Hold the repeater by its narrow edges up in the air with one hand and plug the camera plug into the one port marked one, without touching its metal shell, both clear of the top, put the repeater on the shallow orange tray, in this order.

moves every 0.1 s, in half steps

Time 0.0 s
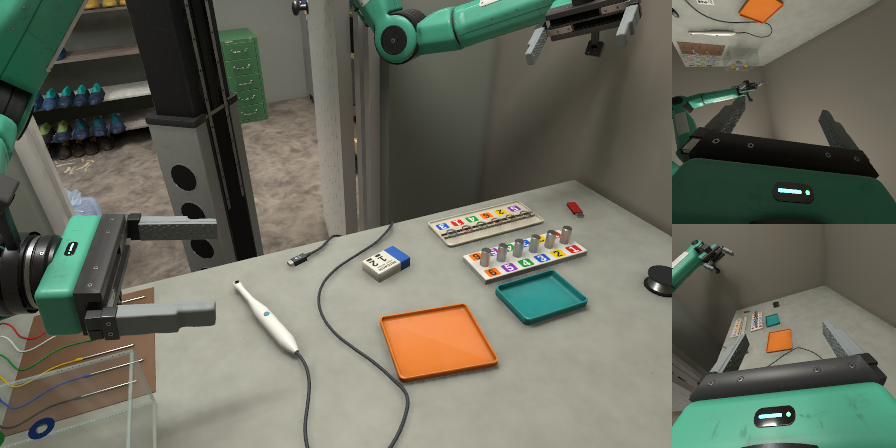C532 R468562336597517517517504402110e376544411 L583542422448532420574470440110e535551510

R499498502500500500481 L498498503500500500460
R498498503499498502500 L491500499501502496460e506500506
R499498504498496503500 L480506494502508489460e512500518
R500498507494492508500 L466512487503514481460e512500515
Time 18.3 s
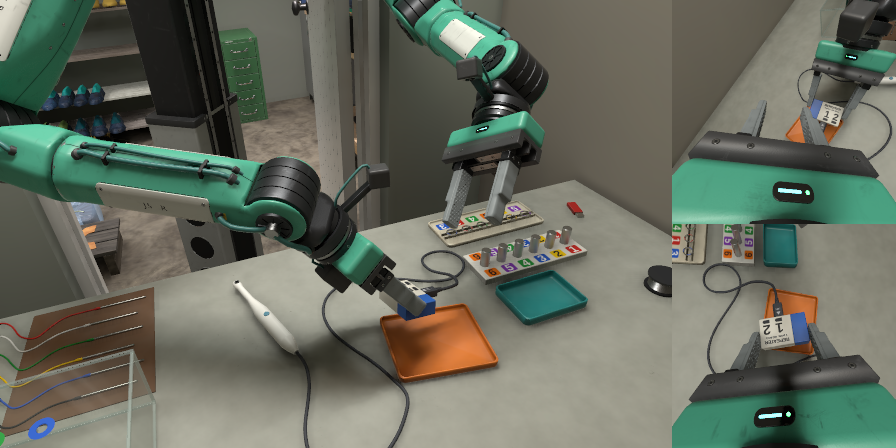C532 R517603365563577511540480411069e393545381 L536574364462554425439547564051e543538498

R514528493530494498500e536498464
R514522493528496497500 L499498504500500500500
R509516497523496498500
R506510499513496499500
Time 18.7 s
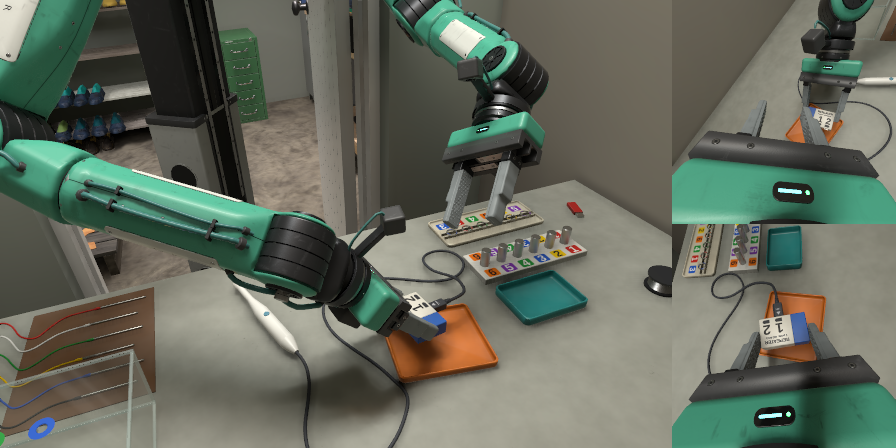C532 R520609363564571530544499410069e400545376 L536574364462553424439547564051e543538498

R502504501506498499500
hold
hold
R499496502
L499498502
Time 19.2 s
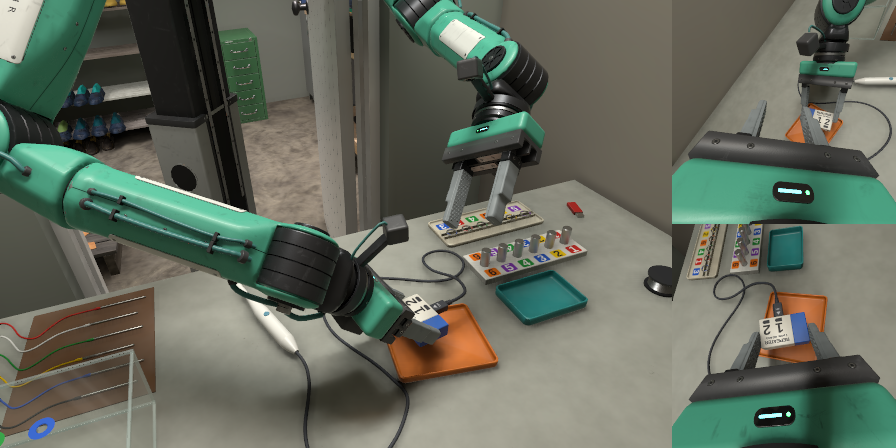C532 R521610363564570532544501410069e401546376 L536574364462553424439547564051e543538498

hold
R499496502
hold
L498496503
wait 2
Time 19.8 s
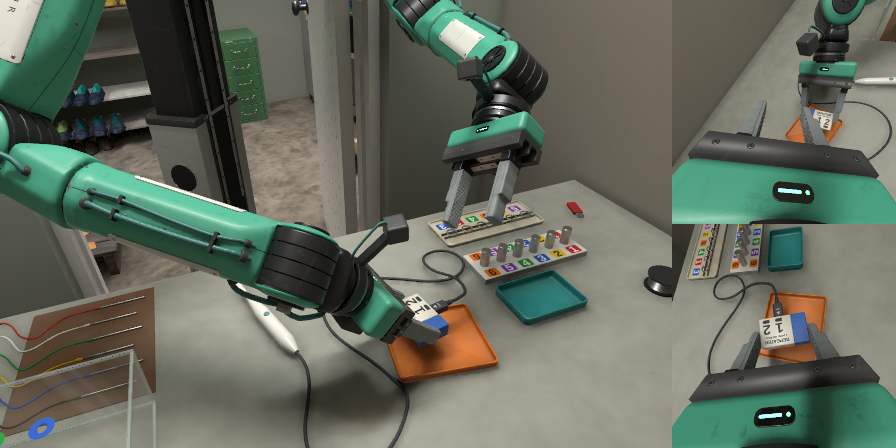C532 R521610363564570532544501410069e401546376 L536574364462553424439547564051e543538498

R502508501
R503518499
R503524499
R501526498
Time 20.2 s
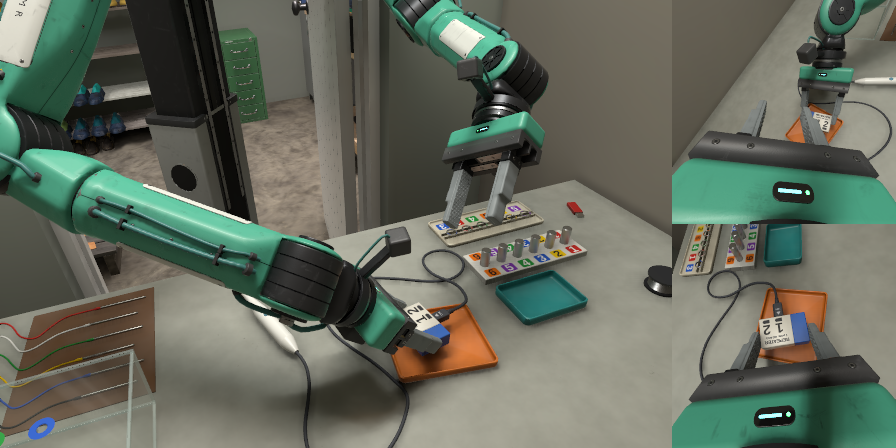C532 R521614362564570532544501410069e403547377 L536574364462553425439547564051e543538498

R500520500
R498514503
R498510503
R499506502
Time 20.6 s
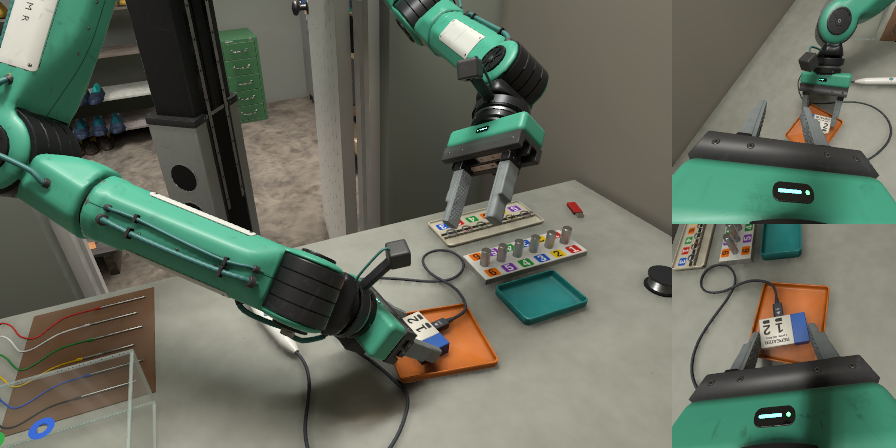C532 R521618362564570532544501410069e405549378 L536574364462553424439547564051e543538498

hold
hold
R499500502499500502511
hold
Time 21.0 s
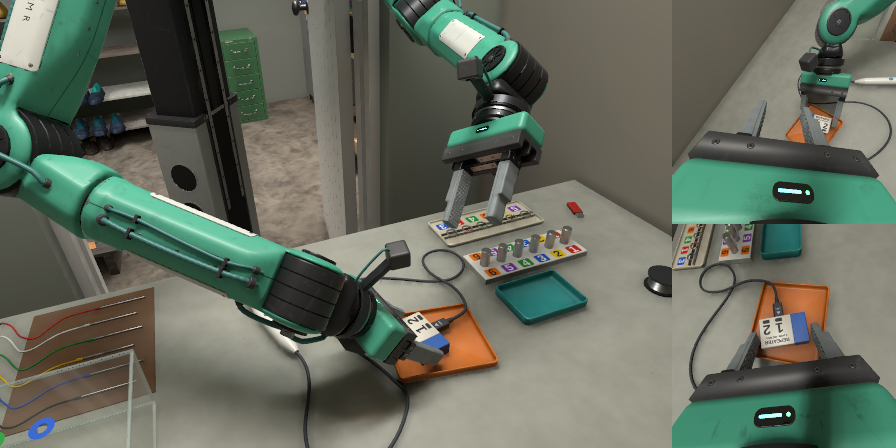C532 R521618362564570532544500410077e405549378 L536574364462553424439547564051e543538498

hold
hold
R498496503
R498494503
R499492502
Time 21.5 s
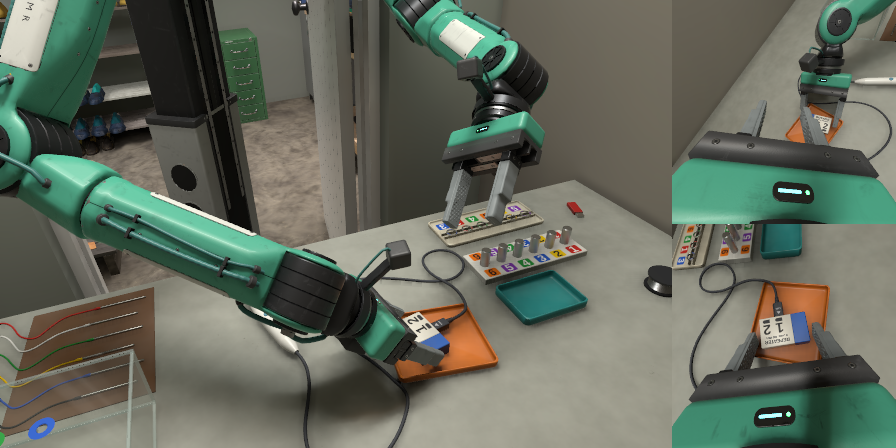C532 R521618362563570532544500410080e405549378 L536574364462553424439547564051e543538498

R497490501
R493484500
R489468498
R484452495
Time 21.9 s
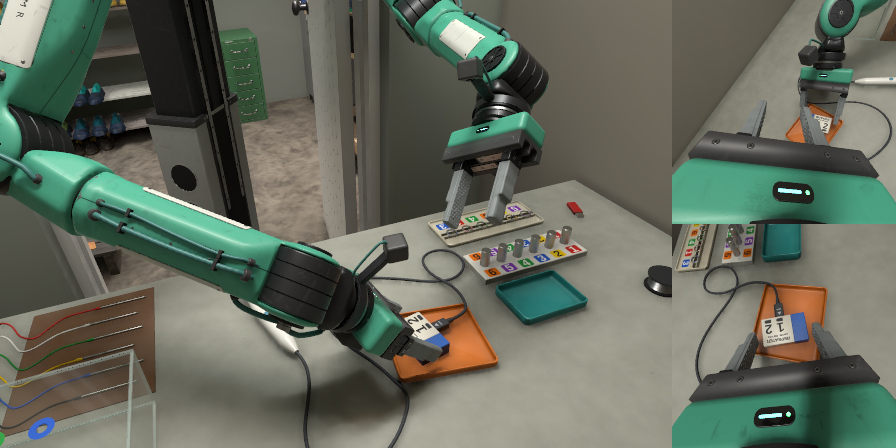C532 R520615362563571532544500410080e403547377 L536574364462553425439547564051e543538498

R478436490
R472424488500500500520
R472420488
R473424490
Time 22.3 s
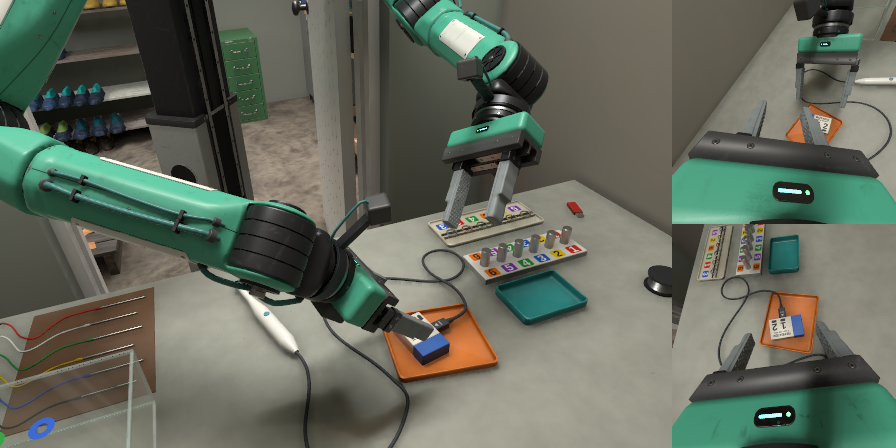C532 R515599359563571532544500410100e394539372 L536574364462553425439547564051e543538498

R481442492
R488464497
R493482500
hold
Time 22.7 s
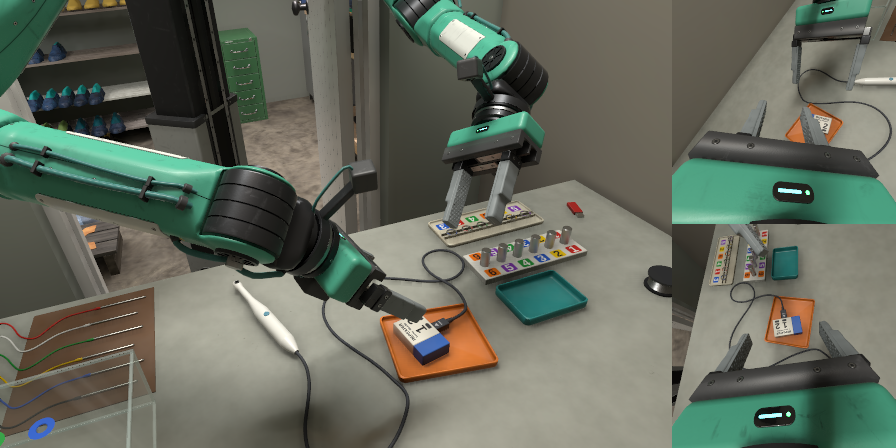C532 R512590357563571532544501410100e390534370 L536574364462553424439547564051e543538498

hold
hold
hold
hold
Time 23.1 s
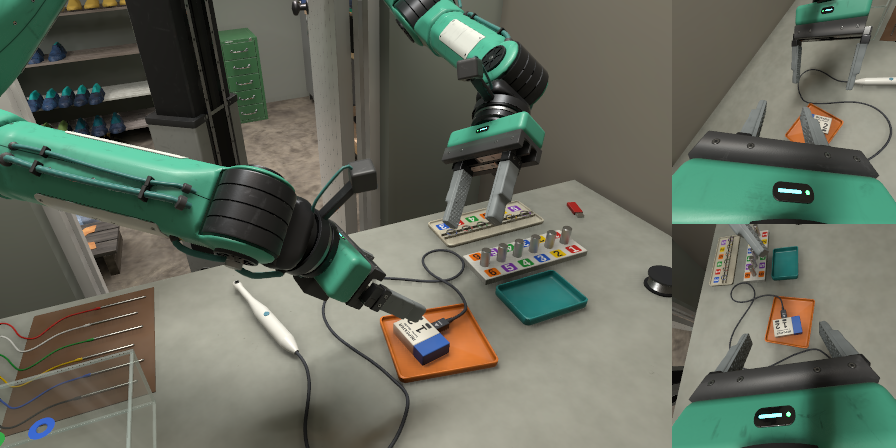C532 R512590357563571532545501410100e390534370 L536574364462553425439547564051e543538498

hold
hold
hold
hold
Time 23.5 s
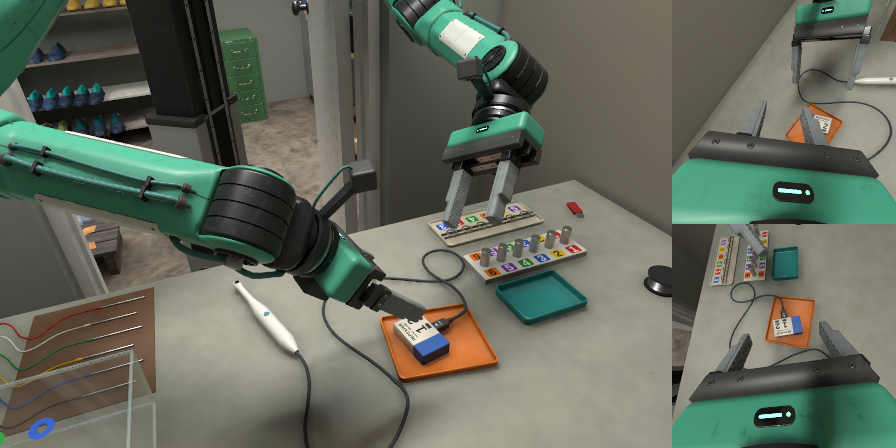C532 R512590357563571532545501410100e390534370 L536574364462553425439547564051e543538498

done
